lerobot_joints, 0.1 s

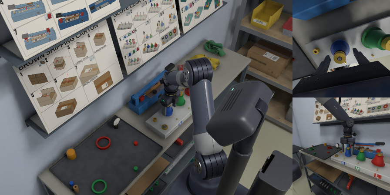R joints 33 42 87 0 51 -30, 447 -255 926, 0 0 -100, -5 -100 0, 75. Torso joints 541. Base. Camera -157 665 2114, 45 -54 -71, -77 -64 0
{"j1.pos": 33.4, "j2.pos": 42.1, "j3.pos": 87.2, "j4.pos": -0.2, "j5.pos": 50.8, "j6.pos": -30.2, "grip.pos": 68, "t1.pos": 540.6, "forward.pos": 0.0, "left.pos": 0.0, "turn_left.pos": 0.0}

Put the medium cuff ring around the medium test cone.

{"j1.pos": 33.7, "j2.pos": 37.9, "j3.pos": 92.6, "j4.pos": -0.2, "j5.pos": 49.6, "j6.pos": -31.0, "grip.pos": 76, "t1.pos": 540.5, "forward.pos": 0.0, "left.pos": 0.0, "turn_left.pos": 0.0}
